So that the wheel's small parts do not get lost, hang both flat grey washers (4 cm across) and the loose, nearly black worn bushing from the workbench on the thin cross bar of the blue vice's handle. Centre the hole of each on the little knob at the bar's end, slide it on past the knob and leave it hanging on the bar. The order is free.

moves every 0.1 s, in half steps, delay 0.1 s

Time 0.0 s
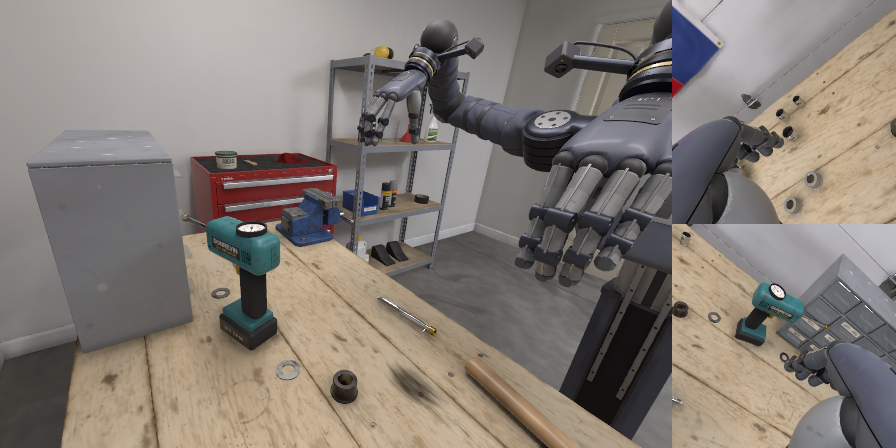C522 R532517412500600500417500444096t515488623i521606624m504606625r487607622l472604602e585499493 L556529313500600500583500556096t515512623i521394624m504394625r487393622l472396602e629490265

hold
Rm500498500
Ri498500500m500481499r500489501l500498501
Ri496500500m500456485r500458494l502476507
Ri495500500m502444462r502436467l506446496
Rm502458456r503448447l507438468
Ri498500500m502481468r502475456l504462454
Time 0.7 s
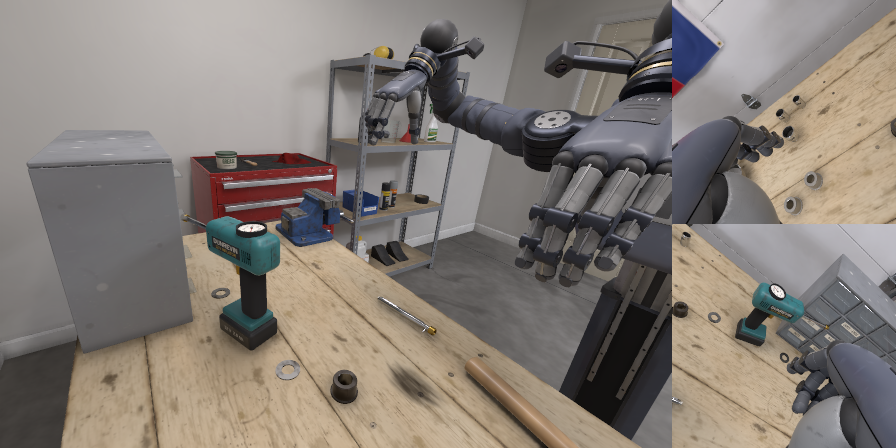C522 R532517412500600500417500444073t515488623i516605624m505548592r489543592l477551598e585499493 L556529313500600500583500556096t515512623i521394624m504394625r487393622l472396602e629490265

Rl502488462
Rm500499494l500500484
Rt500501500i500499500m500500495r500501495l501500494
R494508487500498502500t500509501i499491501
R482520468502492504500t500513501i500488501
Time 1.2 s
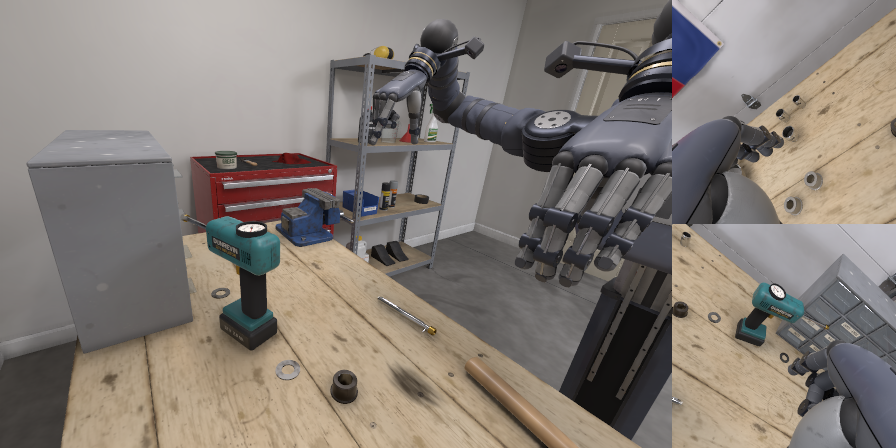C522 R532517411499600500417500444067t515490624i515602625m506543575r490540567l479539560e583499492 L556529313500600500583500556096t515512623i521394624m504394625r487393622l472396602e629490265

R473536445505488505500t500514500i500485496
R465548428505484507500t500512494i500486490
R466554418505482507500t500513486i501486483e384622414
R469556415507482507500t501511484i501491487e404606405
R473554415507482509500t500505491i500497493
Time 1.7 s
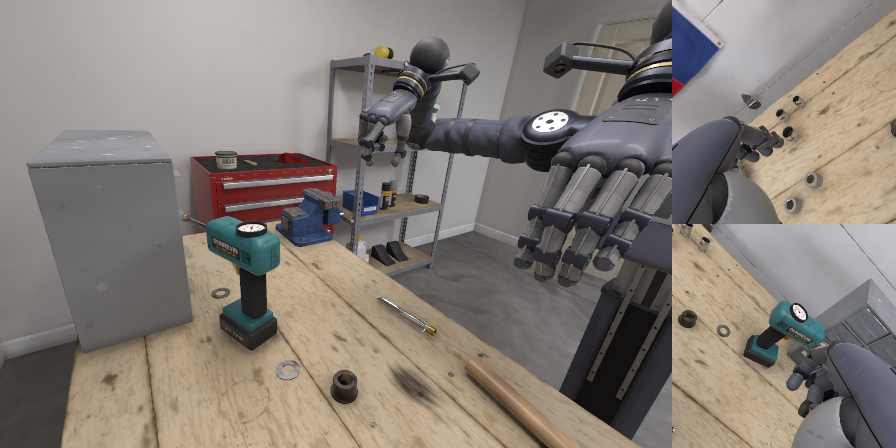C522 R524529395494600504425498434035t516511615i516579612m506543574r490540566l479539559e562518480 L556529313500600500583500556096t515512623i521394624m504394625r487393622l472396602e629490265

R477554414505482509500t499502497i499501500 L504498500
R477556416505482509500t500505499i500497500m500500499r500501498l500500499
R475558416505482509500t500502497i500499499m501500500r500501500l500500501
R474560419505482509500t500505500i501494498m500500499r500500499l500500499
R474562419505482509500t501512496i502488495m500500497r500500497l500501498
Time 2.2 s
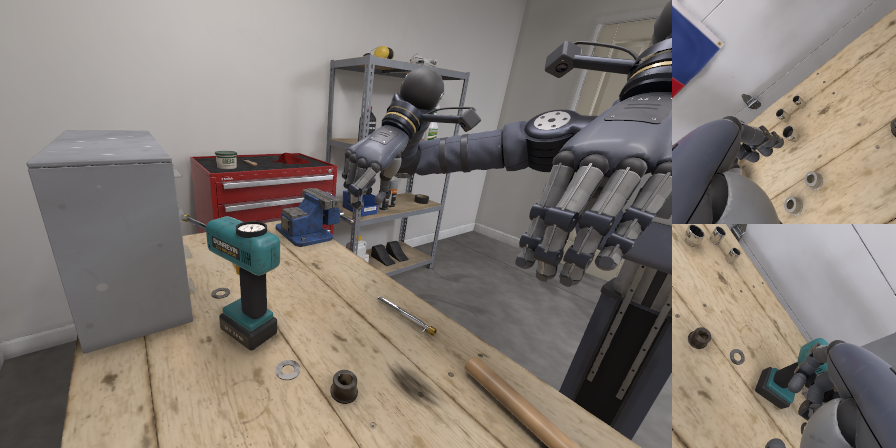C522 R515546370484598509439497421027t516517608i516576608m506543574r490540566l479539559e547537455 L556529313500600500583500556096t515512623i521394624m504394625r487393622l472396602e629490265

R474562421505482509500t500499499i500502500m500500501r500499500l500500501
R473562425505482509500r500500501l500500501
R467564428505482509500
R461568430505482509500
R456570437505482507500
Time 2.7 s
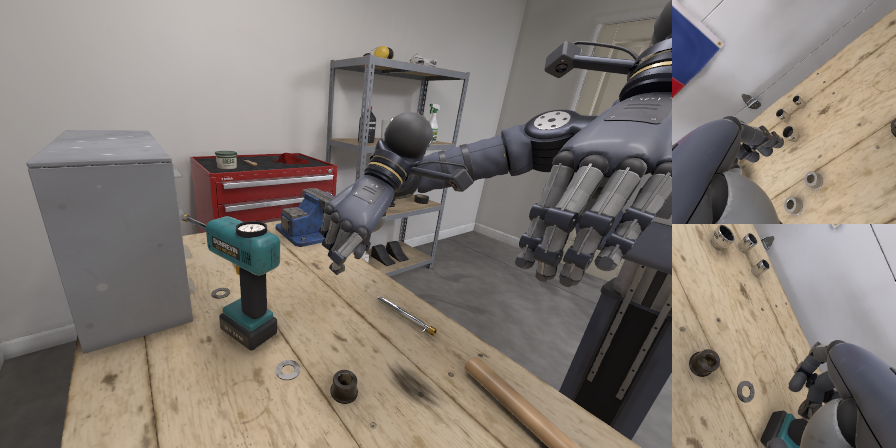C522 R506563349475596511454498411029t516517607i516577608m506543574r490540566l478539559e544546438 L556529313500600500583500556096t515512623i521394624m504394625r487393622l472396602e629490265

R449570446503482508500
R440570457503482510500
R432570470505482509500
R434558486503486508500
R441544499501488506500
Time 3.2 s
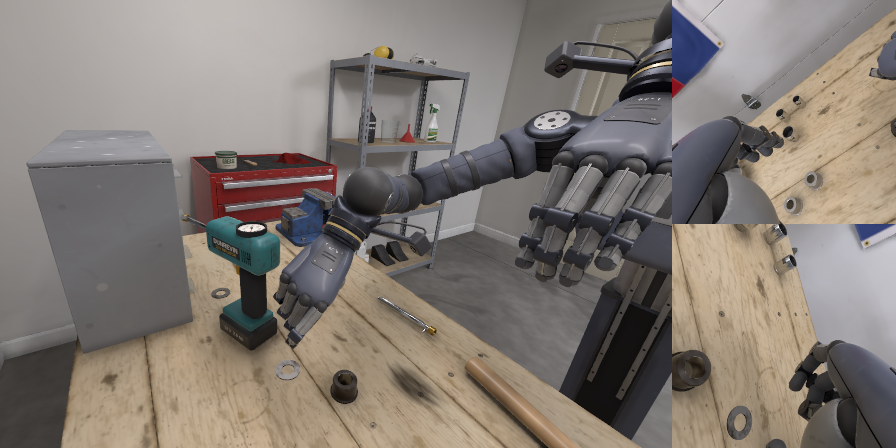C522 R492580338467594511468500405029t516517607i516577608m506543575r490540566l478539559e544550428 L556529313500600500583500556096t515512623i521394624m504394625r487393622l472396602e629490265

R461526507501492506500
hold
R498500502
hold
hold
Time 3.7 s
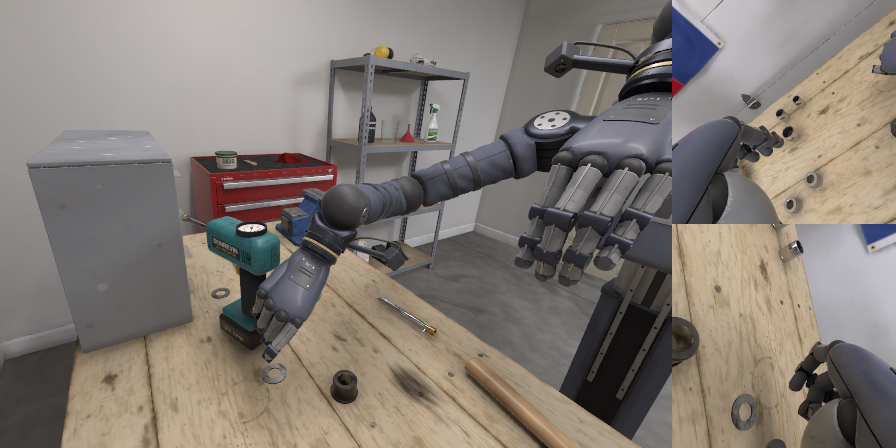C522 R485585339464593510472500404029t516517607i516577608m506543575r490540566l478539559e544551427 L556529313500600500583500556096t515512623i521394624m504394625r487393622l472396602e629490265

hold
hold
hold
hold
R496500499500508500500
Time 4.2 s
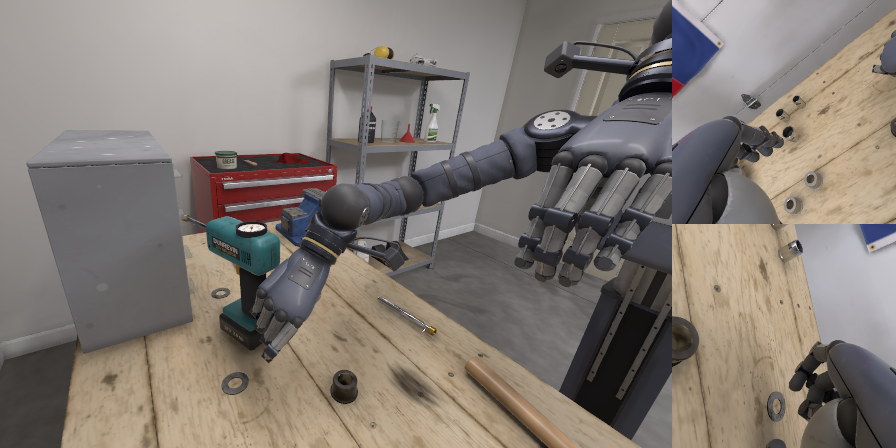C522 R485585339464593510472500404029t516517607i516577608m506543575r490540566l478539559e544551427 L556529313500600500583500556096t515512623i521394624m504394625r487393622l472396602e629490265

R489498495500516500500
R483498492500524500500
R479500491500532500500
R476502489500536500500
R474502487500538500500
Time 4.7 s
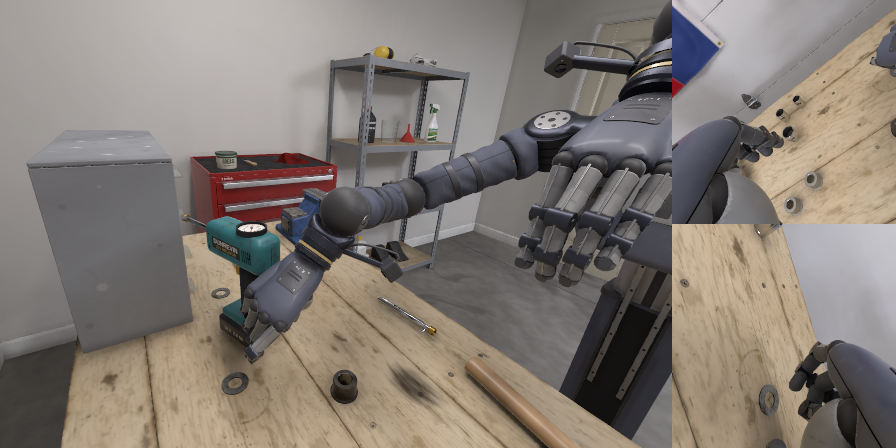C522 R480585337468593518450500414029t516517607i516577608m506543575r490540566l478539559e544551419 L556529313500600500583500556096t515512623i521394624m504394625r487393622l472396602e629490265

R476502489502538500500
R476504489502536500500
R474506489500536500500
R477508491500536500500
R477506491500538502500
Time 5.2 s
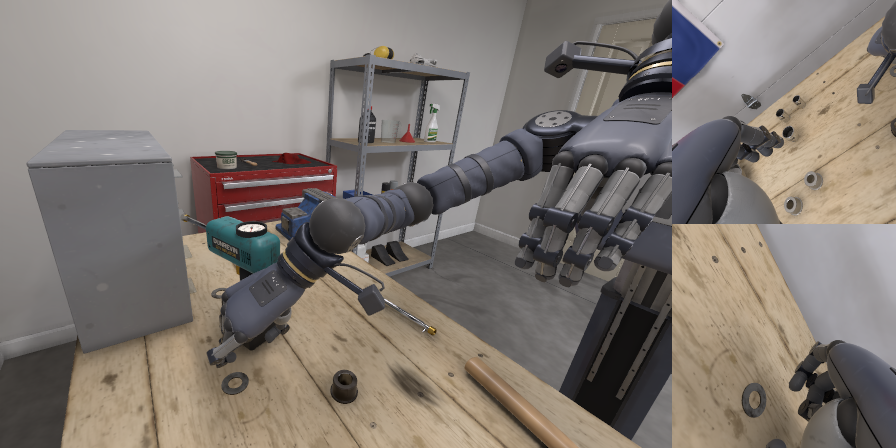C522 R475586335476593528425501434029t516517607i516577608m506543575r490540566l478539559e544550408 L556529313500600500583500556096t515512623i521394624m504394625r487393622l472396602e629490265

R477506491500536502500
R481504490500530502500
R487504494502522500500
R494502497500512500500
hold
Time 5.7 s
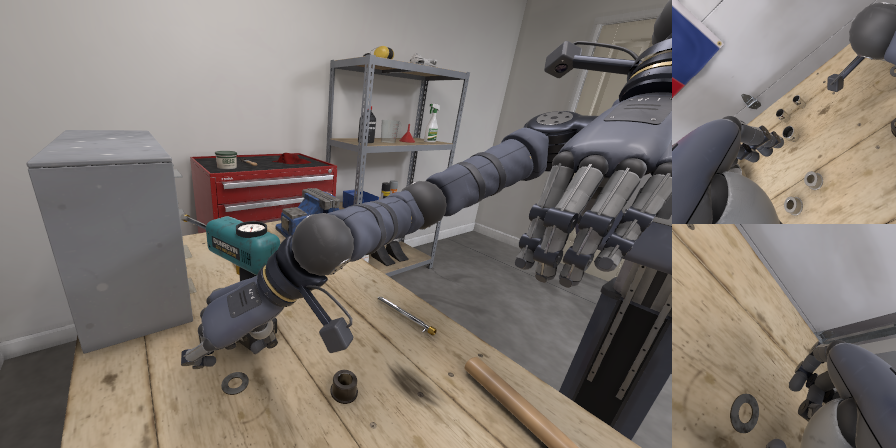C522 R470588333485593534410501457029t516517607i516577608m506543575r490540566l478539559e546546393 L556529313500600500583500556096t515512623i521394624m504394625r487393622l472396602e629490265

hold
R500520500500498500500
R500540500
R500546500502498502500
R500540500e504506498
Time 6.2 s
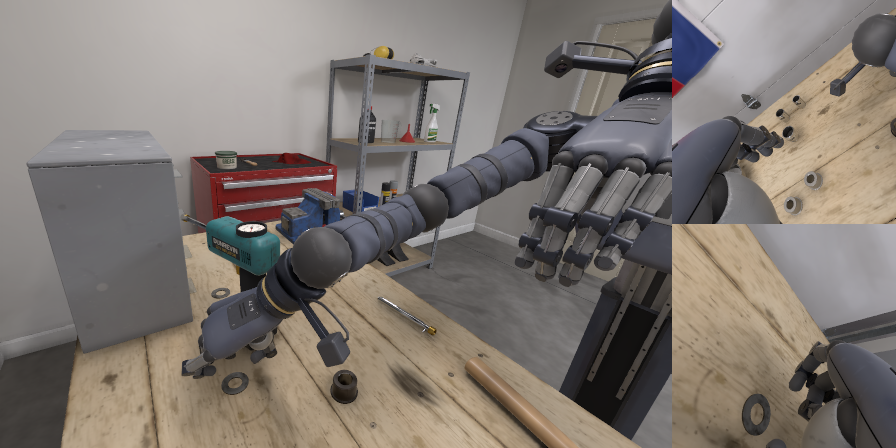C522 R470593333484593534410500456029t516517607i516577608m506543575r490540566l478539559e547547392 L556529313500600500583500556096t515512623i521394624m504394625r487393622l472396602e629490265

R500534500
R500524500498500500500
R502514500
hold
hold
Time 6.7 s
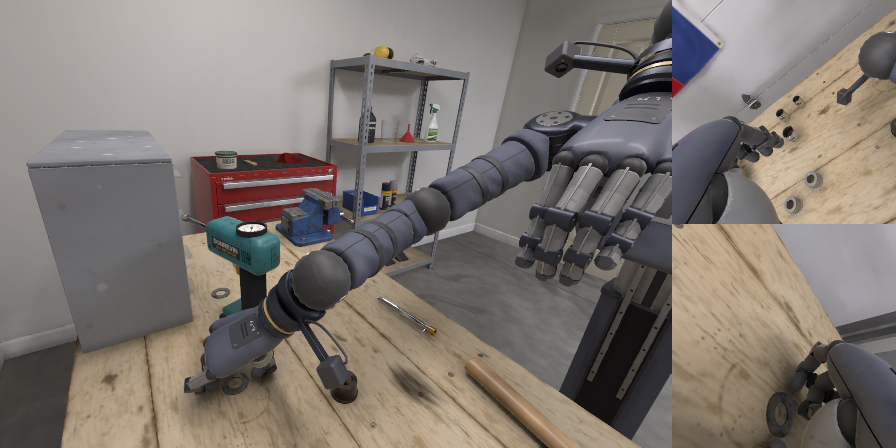C522 R470599333483593533410500456029t516517607i516577607m506543575r490540566l478539559e548549392 L556529313500600500583500556096t515512623i521394624m504394625r487393622l472396602e629490265

hold
Rt501505500i500495501
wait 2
Rt501503500i501495500
Ri501495500
Ri501495500
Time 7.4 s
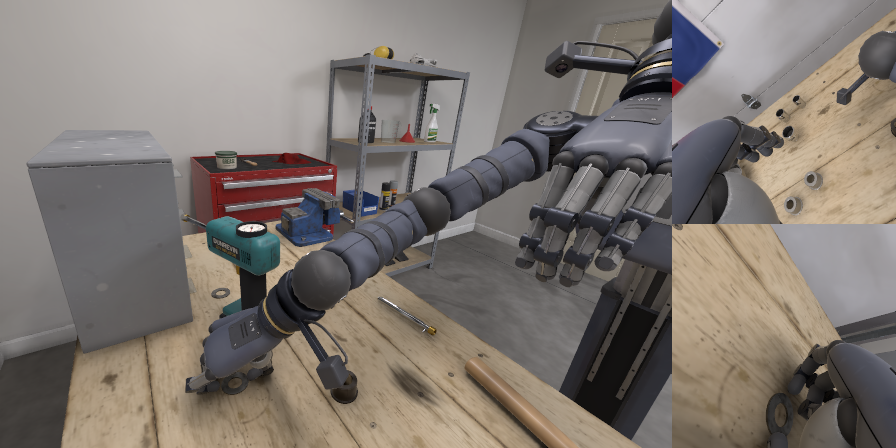C522 R469599333483593533410499456022t517522607i516573608m506543575r490540566l478539559e548549392 L556529313500600500583500556096t515512623i521394624m504394625r487393622l472396602e629490265

Rt500501500i501495500
Rt499498500i500499500m500500499
Rt499501499i500497499m500500497r500500498l501500498
Rt500502499r500500497
R500500502t501504499i501496499m500500497l501500497
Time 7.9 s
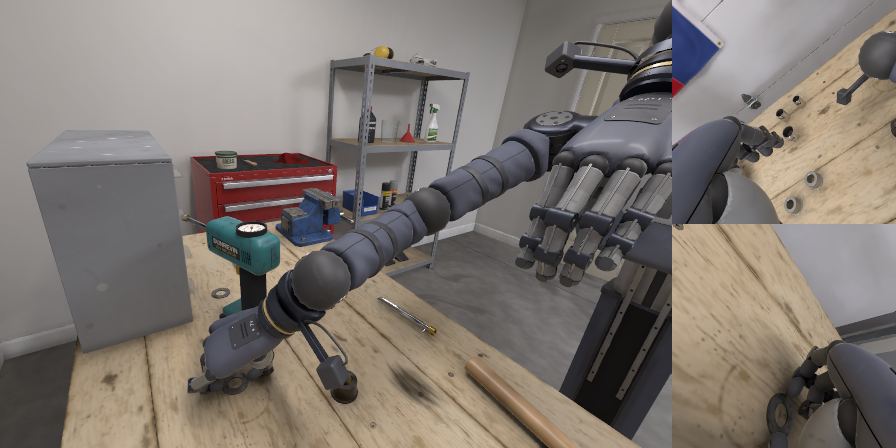C522 R469599332483593533410499456020t516522606i517570607m506543573r490540565l479539558e548549392 L556529313500600500583500556096t515512623i521394624m504394625r487393622l472396602e629490265

R500494502m500500497r500500497
R500484500m500500497r500500497l501500498
R500474500t500502499i500498500m500500497l500500498
R500464500t500501500i500498500m500500497r500501498l500501498
R500460500t500501501i500498501m500500506r500500505l500500504
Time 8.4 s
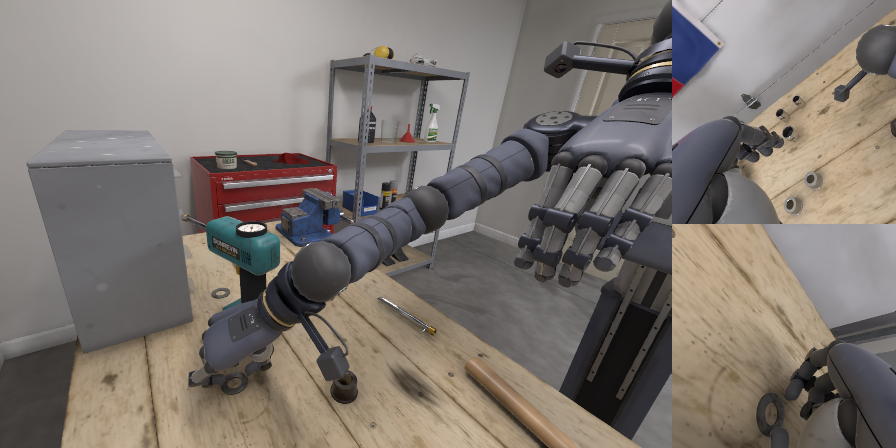C522 R470595333483593534410500456015t517525606i518567607m506544568r490540561l479539555e547548392 L556529313500600500583500556096t515512623i521394624m504394625r487393622l472396602e629490265

R500466500t500504501i500496501
Rt500504500i500496501
Rt500505500i500496501
Ri500495500
Rt500503500i500495500
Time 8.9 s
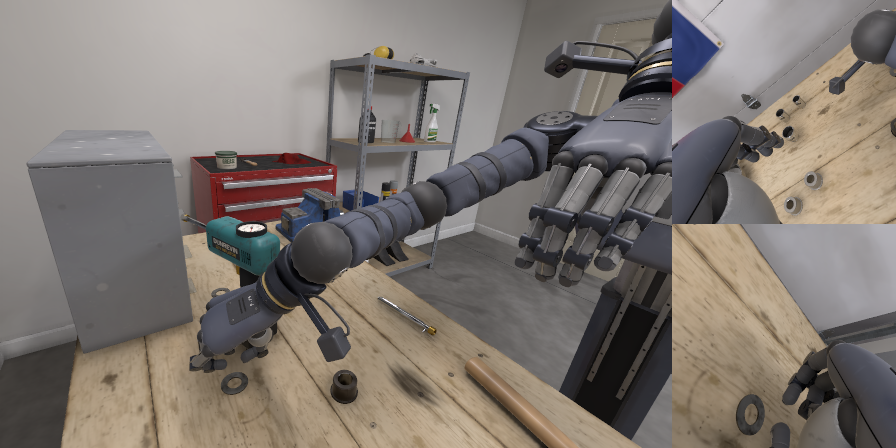C522 R469590333483593534410500456007t517530606i518561608m507543574r490540566l479539559e546546393 L556529313500600500583500556096t515512623i521394624m504394625r487393622l472396602e629490265

Rt501503500i501494500
Rt500501500i500499500
Rt499490500i498514499
Rt498485501i497521499
hold
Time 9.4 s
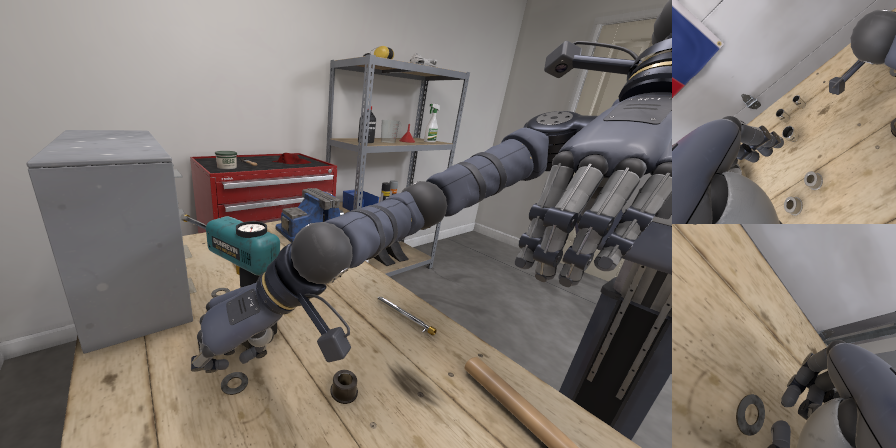C522 R469590333483593534410500456011t517528607i518564608m507543575r490540566l479539559e546546393 L556529313500600500583500556096t515512623i521394624m504394625r487393622l472396602e629490265

Rt498492500
hold
Rt500498499
hold
Rt501500500
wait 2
R498512502
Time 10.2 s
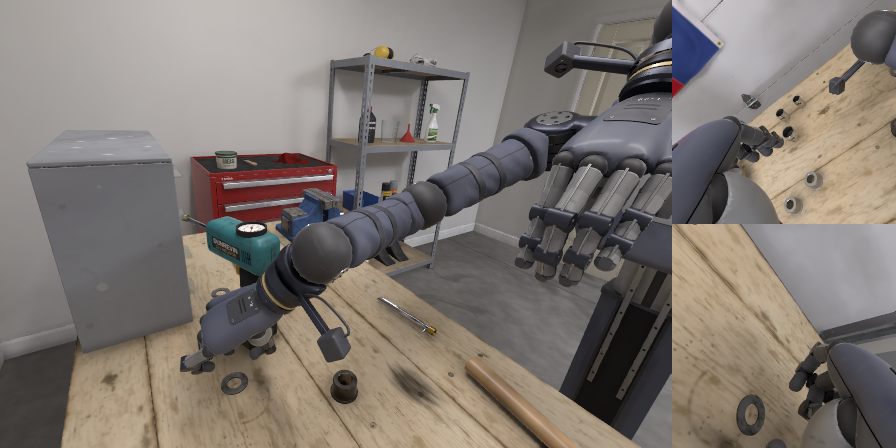C522 R469590333483593534410500456029t516517607i516577607m507543575r490540566l479539559e546546393 L556529313500600500583500556096t515512623i521394624m504394625r487393622l472396602e629490265

R498526502
R500534500
R500536498
R500532500500502500500
R500522500
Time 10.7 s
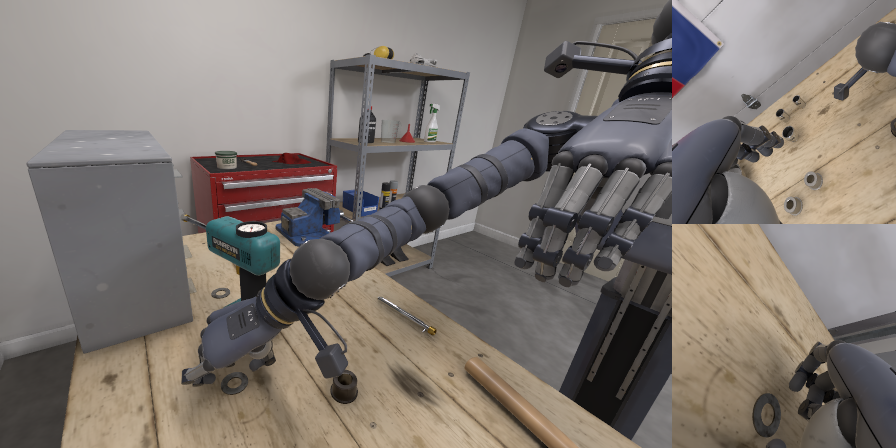C522 R469598333484593534410500456029t516517607i516577607m507543575r490540566l479539559e548548391 L556529313500600500583500556096t515512623i521394624m504394625r487393622l472396602e629490265

R500512500
hold
hold
hold
Rt501505500i500496501
hold
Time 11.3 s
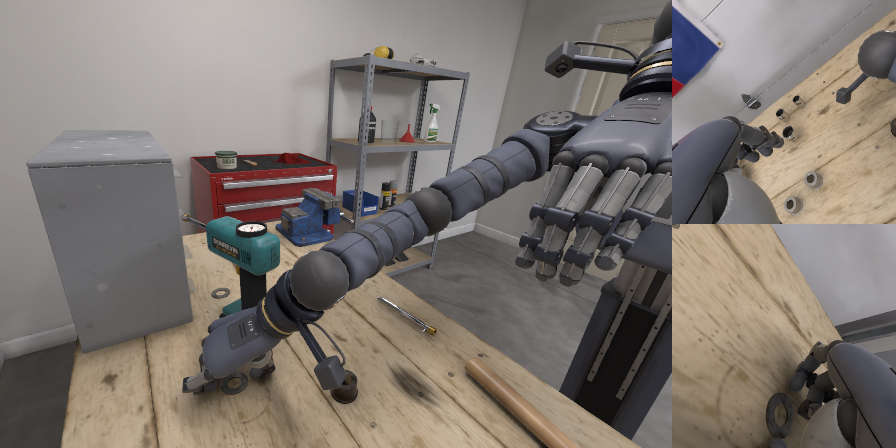C522 R469599333483593534410500457028t516517607i516577607m507543575r490540566l479539559e548548391 L556529313500600500583500556096t515512623i521394624m504394625r487393622l472396602e629490265

Rt501505500i500495501
Ri501495500
Ri500495500
Rt500501500i500495500
Rt500496500i501495500
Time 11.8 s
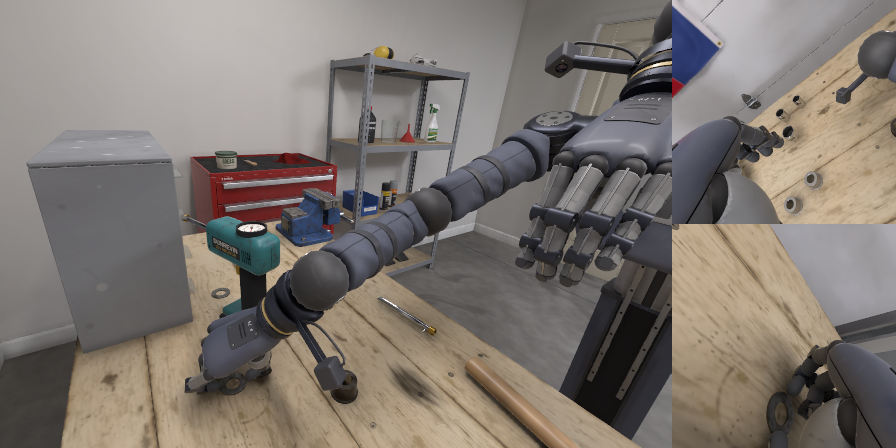C522 R469599332483593533410499457020t517523607i517571607m507543575r490540566l479539559e548548391 L556529313500600500583500556096t515512623i521394624m504394625r487393622l472396602e629490265

Ri500498500
Rt500502499m500500499r500500499
Rt500506499i500498499m500500497r500500497l500500498
R502502502
R500496502i500497499m500500497r500500497l501500497
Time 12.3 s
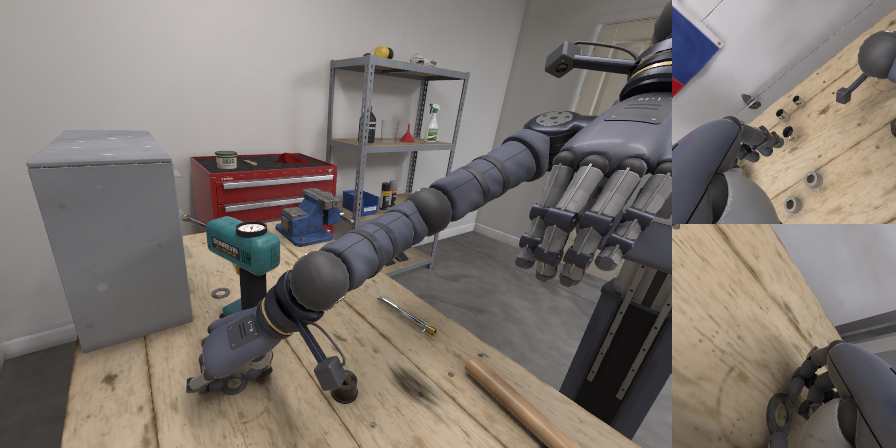C522 R469599333483593534410500457020t516522606i517570607m507544573r490540564l479539558e548548391 L556529313500600500583500556096t515512623i521394624m504394625r487393622l472396602e629490265

R500488502i501496499m500500497r500500497
R500476500t500502500i500497500m500500497r500500497l501501498
R500468500t500501500m500500497r500501498l500501498
R500462500t501501500i500499501
R500462500t501504500i500496501m500500506r500500505l500499505
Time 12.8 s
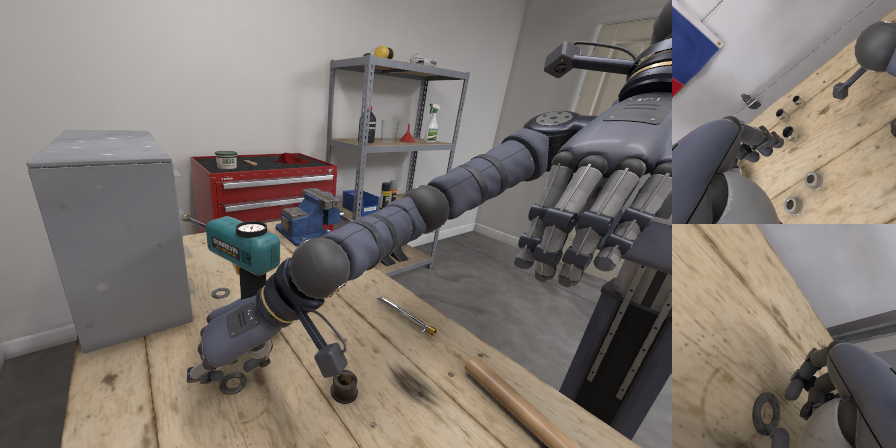C522 R469594333484593534410500457015t516525606i517567607m507544568r490540560l479540555e547547392 L556529313500600500583500556096t515512623i521394624m504394625r487393622l472396602e629490265

R500476502l500499505
Rt500504500i500495500
R500500500t500503500i500495500
Rt500503500i500495500
Rt500503500i500495500
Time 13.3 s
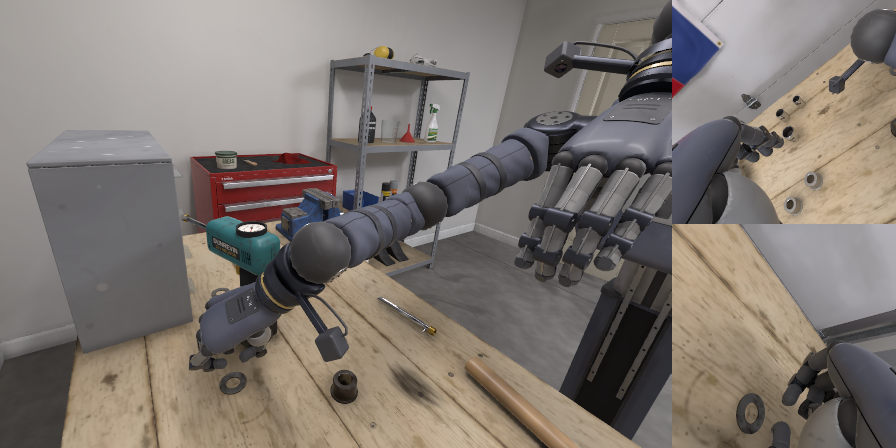C522 R469590333484593534410500457006t517530606i518560608m507543574r490540566l479539559e546546393 L556529313500600500583500556096t515512623i521394624m504394625r487393622l472396602e629490265

Rt500503500i500495500
Rt500495500i499509500
Rt499486501i498519499
Rt499485501i498520499
Rt499489502
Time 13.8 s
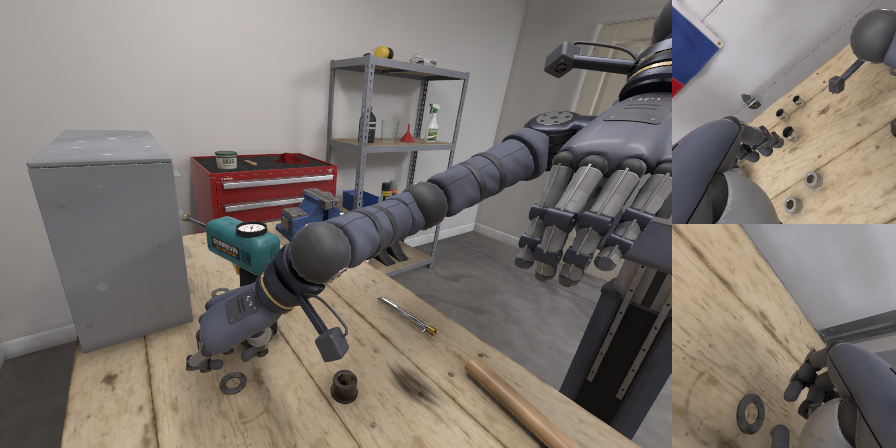C522 R469590333484593534410500457022t517521607i517573607m507544574r490540566l479539559e546546393 L556529313500600500583500556096t515512623i521394624m504394625r487393622l472396602e629490265

Rt498495500
hold
Rt500499499
hold
hold
R498512502
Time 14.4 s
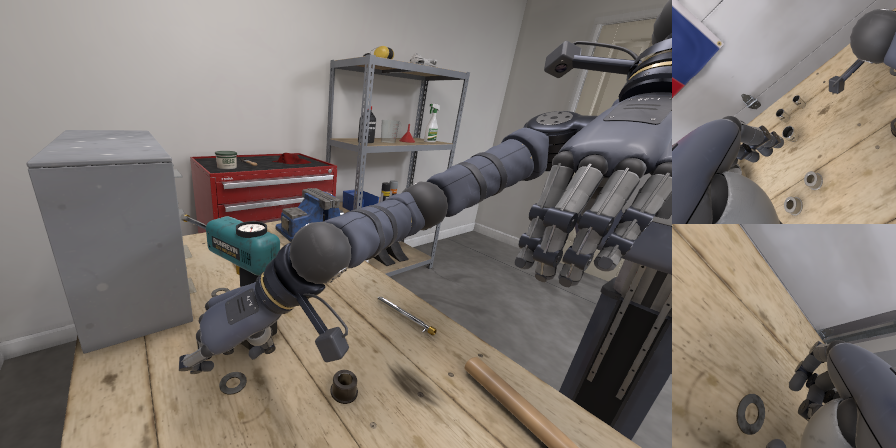C522 R469590333484593534410500457029t516516607i516578607m507544574r490540566l479539559e546546393 L556529313500600500583500556096t515512623i521394624m504394625r487393622l472396602e629490265

R496526500
R498536500
R500536500
R500532500
R500524500
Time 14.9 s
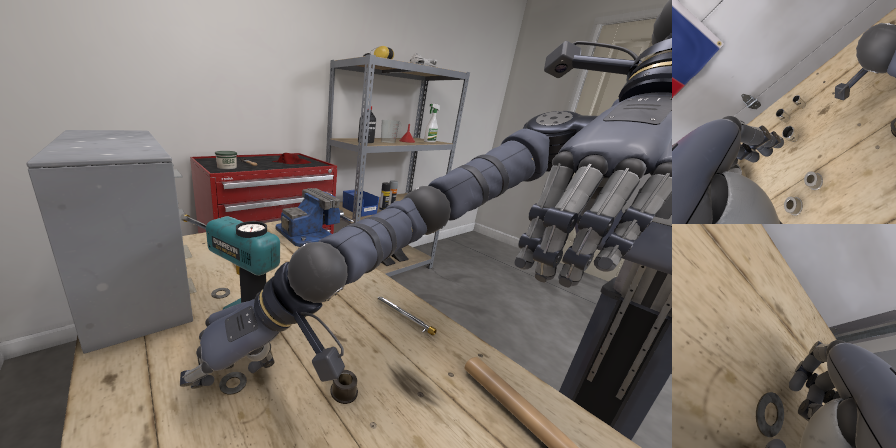C522 R469598333484593534410500457029t516516607i516578607m507544574r490540566l479539559e547548391 L556529313500600500583500556096t515512623i521394624m504394625r487393622l472396602e629490265

R500512500
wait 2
Ri500499501
Rt501504500i500496501
Rt501505500i500495501
hold
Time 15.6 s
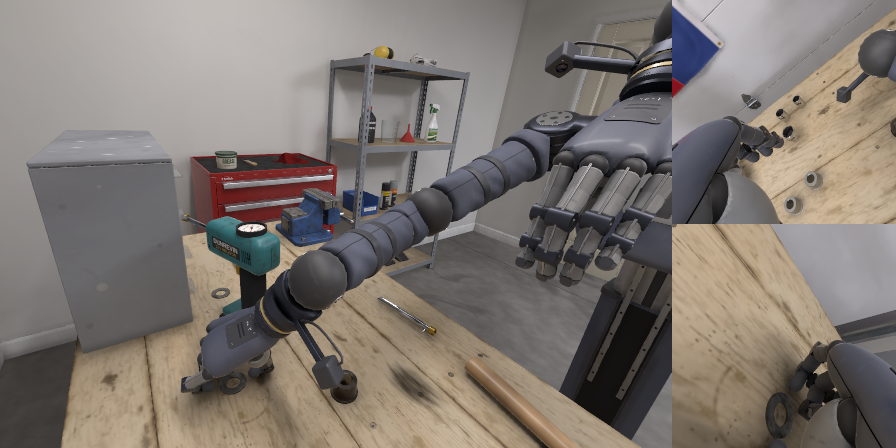C522 R468599333483593534410500457027t516518607i516576607m507544574r490540566l479539559e548548390 L556529313500600500583500556096t515512623i521394624m504394625r487393622l472396602e629490265

Rt501503500i501495500
Ri501495500
Rt500502500
Ri500495501
Rt500503500i500495501
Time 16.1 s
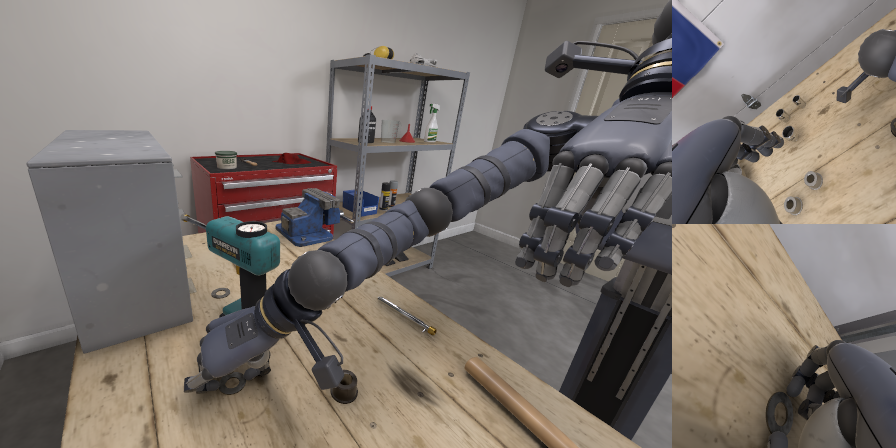C522 R468599333483593533410499457019t517522607i517570607m507544574r490540566l479539559e548548391 L556529313500600500583500556096t515512623i521394624m504394625r487393622l472396602e629490265

Rt500500499i500499500
Rt500503499i500498499m500500498r500500499l500500499
Rt500503498i500497498m500500497r500500497l500500497
R502498502t501504499i501496499m500500497l501500497
R502488502m500500497r500500497
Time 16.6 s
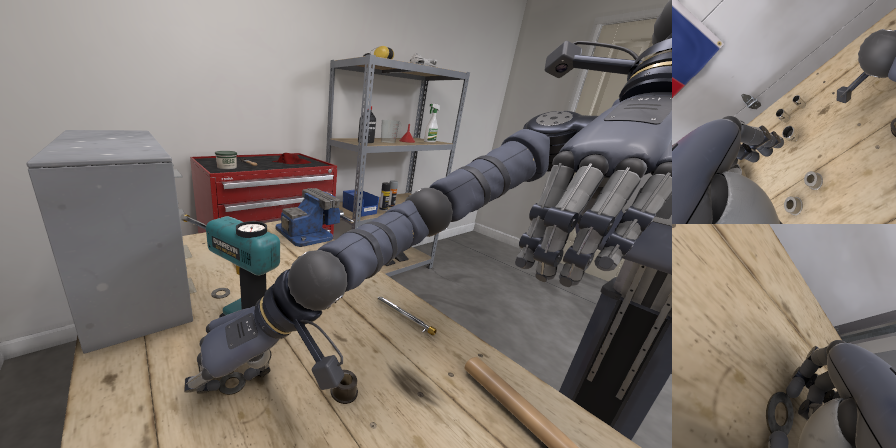C522 R469599333483593534410499457019t517523606i517570607m507544572r490540564l479539558e548548391 L556529313500600500583500556096t515512623i521394624m504394625r487393622l472396602e629490265

R500478502t500503499m500500497r500500497l501501498
R498470500i500498500m500500497l500500498
R500462500t500502500i500498500m500500497r500501498l500500498
R502460500t500503501i500496501m500500505r499500505l500499504
R500474500t500504501
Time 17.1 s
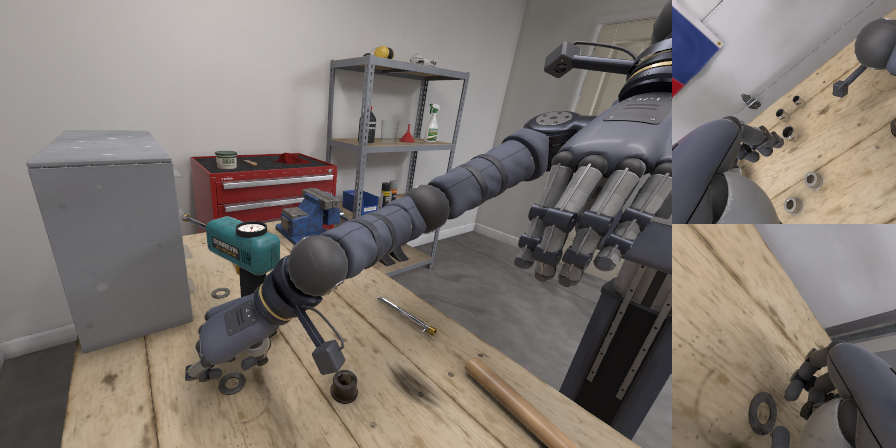C522 R469593333484593534410500457013t517526605i518566607m507544568r491540560l479539555e547547392 L556529313500600500583500556096t515512623i521394624m504394625r487393622l472396602e629490265

Rt500504501i500496501
Ri500495500
Rt501503500i501495500r500500501
Rt501503500i501495500
Rt500501499i500500501
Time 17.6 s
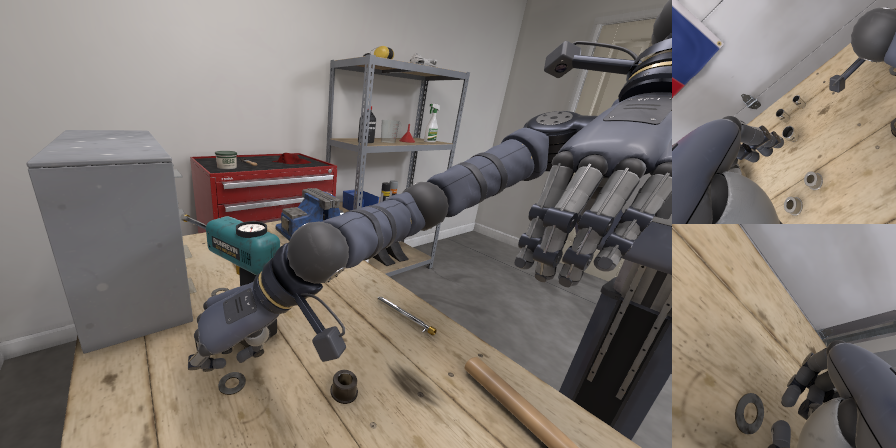C522 R468590333484593534410500457005t517532607i518559608m507544574r490540566l479539559e546546392 L556529313500600500583500556096t515512623i521394624m504394625r487393622l472396602e629490265

Rt499490500i498514500
Rt497484501i497520500
Rt498486501i498517499
Rt499492500
hold
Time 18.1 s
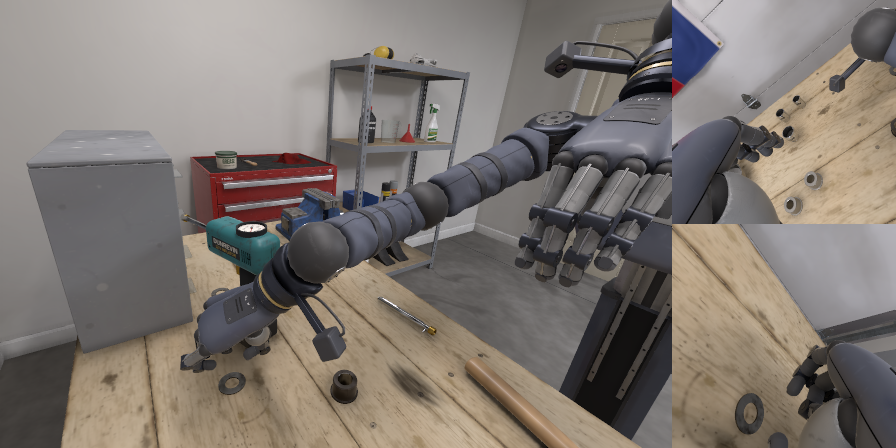C522 R468590333484593534410500457025t516520607i516575608m507544574r490540566l479539559e546546392 L556529313500600500583500556096t515512623i521394624m504394625r487393622l472396602e629490265

hold
hold
R500512500
R498526498
R500536498
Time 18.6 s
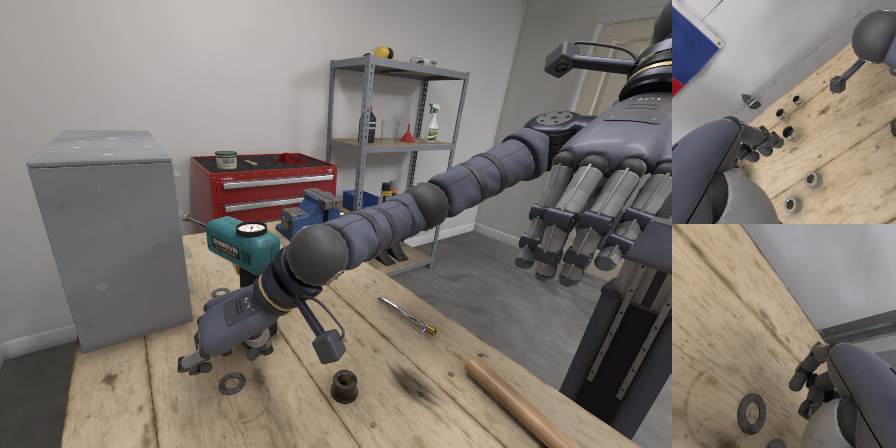C522 R468592333484593534410500457029t516517607i516577608m507544574r490540566l479539559e546546392 L556529313500600500583500556096t515512623i521394624m504394625r487393622l472396602e629490265

R500536498
R500532500
R500524500
R502512500
hold
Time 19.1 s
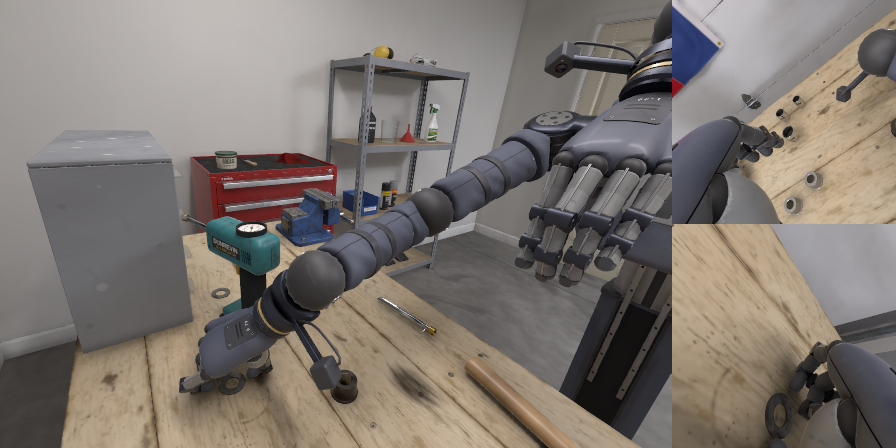C522 R468599333484593534410500457029t515517607i516577607m507544574r490540566l479539559e548548390 L556529313500600500583500556096t515512623i521394624m504394625r487393622l472396602e629490265

hold
hold
Rt501506500i500495501
hold
hold
R500506502i501495500
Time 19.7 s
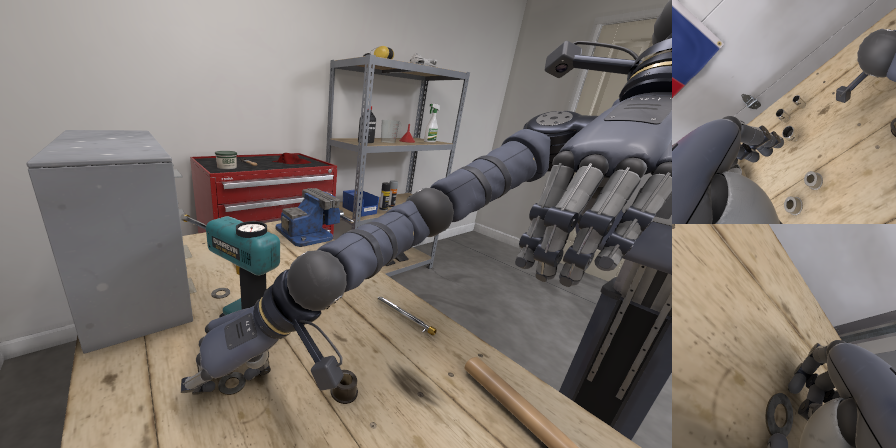C522 R468599332483593534410499457022t516522607i516574608m507544574r490540566l479539559e548548390 L556529313500600500583500556096t515512623i521394624m504394625r487393622l472396602e629490265

Ri501495500
Rt500499500
Rt500496500i501495501
hold
Ri500495501
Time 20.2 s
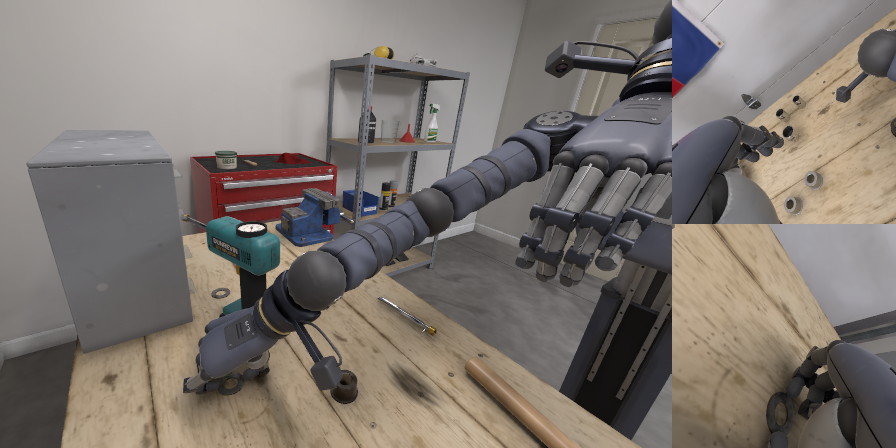C522 R468599332483593533410499457021t516520607i517569608m507544574r490540566l479539559e548548390 L556529313500600500583500556096t515512623i521394624m504394625r487393622l472396602e629490265

Ri500495500
Rt500499500i501495500
Ri501495500
Rt500502500i500499500r500500499
Rt500505499i500497499m500500497r500500497l500501498
R502502502l501500497
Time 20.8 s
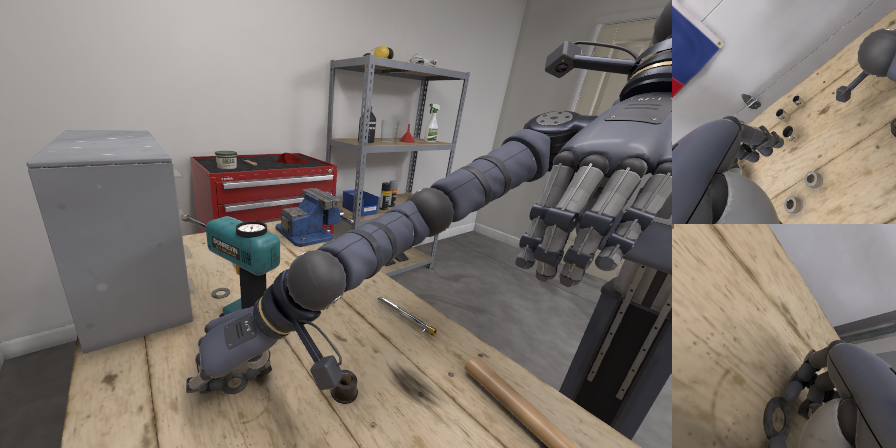C522 R468599332483593533410499457021t516518607i518565608m507544574r490540566l479539559e548548390 L556529313500600500583500556096t515512623i521394624m504394625r487393622l472396602e629490265

R500494502m500500497r500500497l501500497
R498484502i501495498m500500497r500500497l501500498
R498474500t500501498i501496498m500500497r500500497l500500498
R500466500t500502500i500498500m500500497r500501498l500501498
R502458500t500502500i500498500
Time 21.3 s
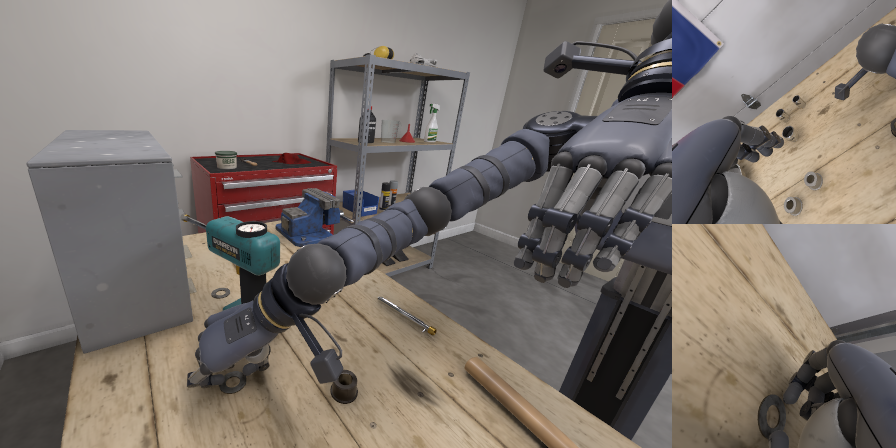C522 R468596333484593534410500457015t516523606i518562606m507544569r490540561l479539555e548548391 L556529313500600500583500556096t515512623i521394624m504394625r487393622l472396602e629490265

R500466500t501504501i500497502m500500506r500500505l500500505
R500484500t501505500i500496501
Rt501505500i500496501
Rt501505500i501495500
Rt500505500i501495500
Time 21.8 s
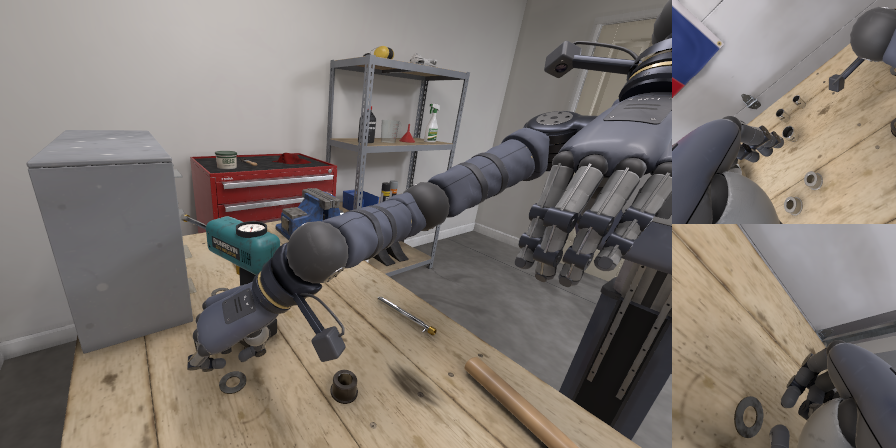C522 R468590333484593534410500457007t517529606i518558608m507544574r490540566l479539560e546546392 L556529313500600500583500556096t515512623i521394624m504394625r487393622l472396602e629490265

Rt500505500i501495500
Rt500504500i500496500
Rt500501500i499504500
Rt500492500i498516499
Rt498483501i497522499
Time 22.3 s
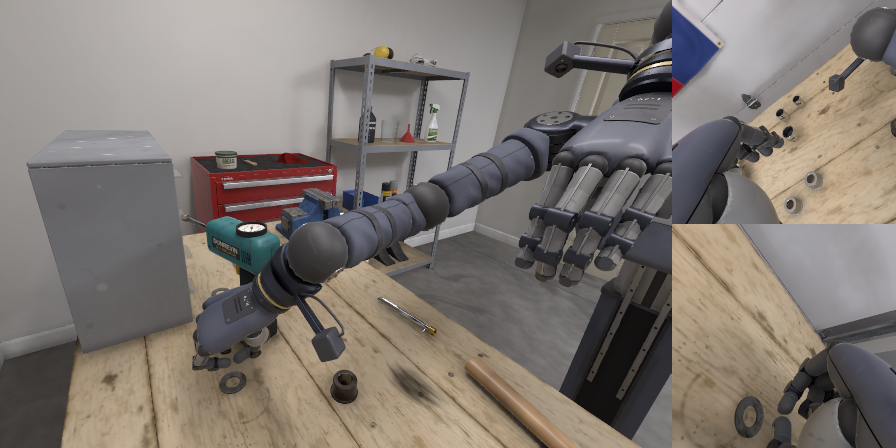C522 R468590333484593534410500457000t518534606i519553608m507544574r490540566l479539560e546546392 L556529313500600500583500556096t515512623i521394624m504394625r487393622l472396602e629490265

Ri498519499
Rt498489501i499511500
Rt499496499
hold
Rt501500499
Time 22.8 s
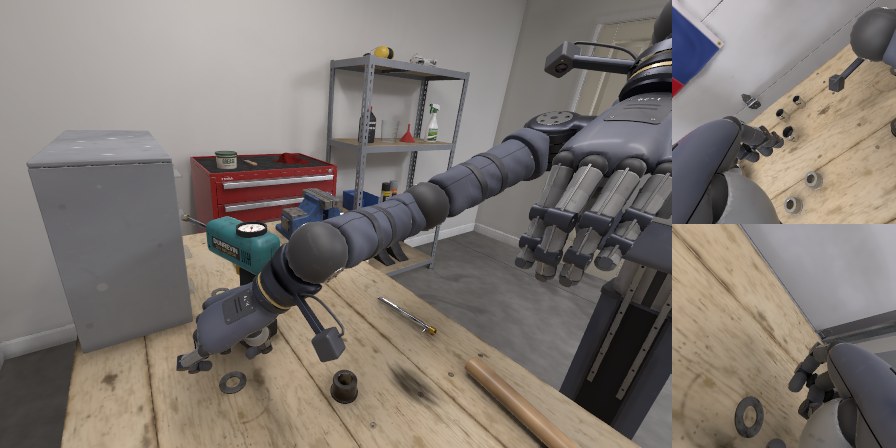C522 R468590333484593534410500457029t516517607i516577607m507544574r490540566l479539560e546546392 L556529313500600500583500556096t515512623i521394624m504394625r487393622l472396602e629490265

hold
hold
R500512502
R500526502
R502536502
R502536500
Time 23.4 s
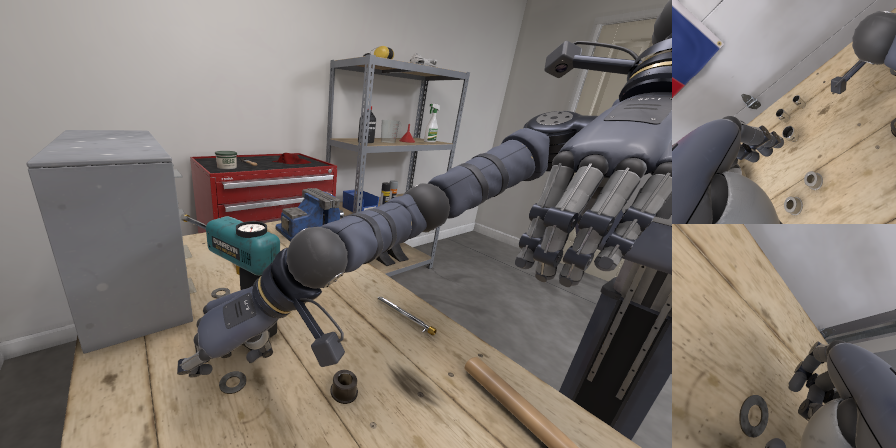C522 R468593333484593534410500457029t516517607i516577607m507544574r490540566l479539560e547547391 L556529313500600500583500556096t515512623i521394624m504394625r487393622l472396602e629490265

R500532500
R500522502
R500512502
hold
hold
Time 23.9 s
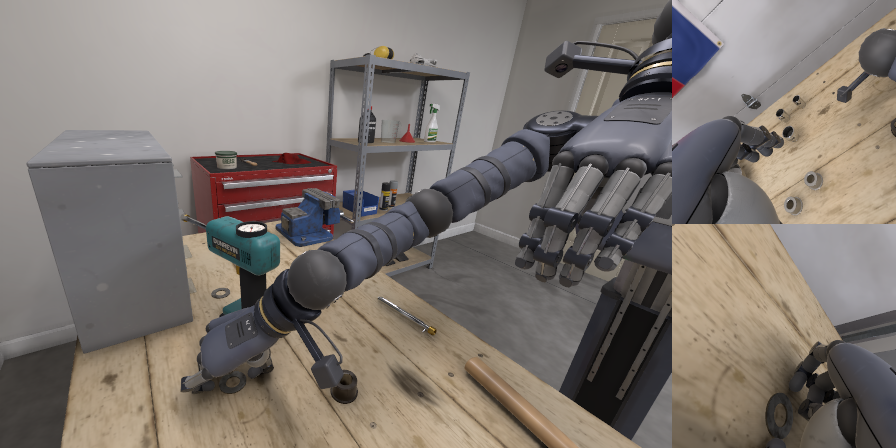C522 R468599333483593534410500457029t516517607i516577607m507544574r490540566l479539560e548549390 L556529313500600500583500556096t515512623i521394624m504394625r487393622l472396602e629490265

hold
Rt500504500i500496501
Rt500505500
Ri500495500
Rt501503500i501495500
Ri501495500
